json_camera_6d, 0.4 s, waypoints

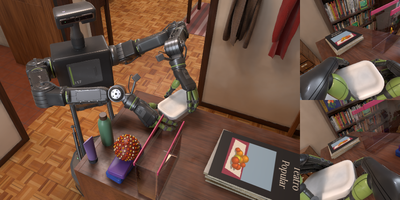R 73 65 1041, 82 17 55, 32 65 -68, 95, tips 15 -9 124, 23 99 126, 6 103 125, -10 41 66, -21 39 59. L 113 13 1045, -24 87 44, -72 -46 51, 96, tips 15 16 122, 21 -109 123, 4 -109 124, -12 -109 120, -28 -107 100. Camera 1955, -1 -73 -68
{"right": {"position": [0.073, 0.065, 1.041], "rotation": [0.478, -0.736, -0.480, 0.321, 0.655, -0.684], "gripper": 0.095, "thumb": [0.015, -0.009, 0.124], "index": [0.023, 0.099, 0.126], "middle": [0.006, 0.103, 0.125], "ring": [-0.010, 0.041, 0.066], "little": [-0.021, 0.039, 0.059]}, "left": {"position": [0.113, 0.013, 1.045], "rotation": [-0.646, 0.196, -0.737, -0.725, -0.460, 0.513], "gripper": 0.096, "thumb": [0.015, 0.016, 0.122], "index": [0.021, -0.109, 0.123], "middle": [0.004, -0.109, 0.124], "ring": [-0.012, -0.109, 0.120], "little": [-0.028, -0.107, 0.100]}}

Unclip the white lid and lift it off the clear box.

{"right": {"position": [0.070, 0.069, 1.040], "rotation": [0.474, -0.786, -0.397, 0.398, 0.593, -0.700], "gripper": 0.096, "thumb": [0.015, -0.009, 0.124], "index": [0.024, 0.103, 0.125], "middle": [0.006, 0.103, 0.125], "ring": [-0.010, 0.041, 0.067], "little": [-0.021, 0.039, 0.059]}, "left": {"position": [0.099, 0.026, 1.033], "rotation": [-0.671, 0.241, -0.701, -0.717, -0.451, 0.531], "gripper": 0.096, "thumb": [0.015, 0.015, 0.122], "index": [0.021, -0.108, 0.124], "middle": [0.004, -0.109, 0.124], "ring": [-0.012, -0.109, 0.120], "little": [-0.028, -0.107, 0.101]}}
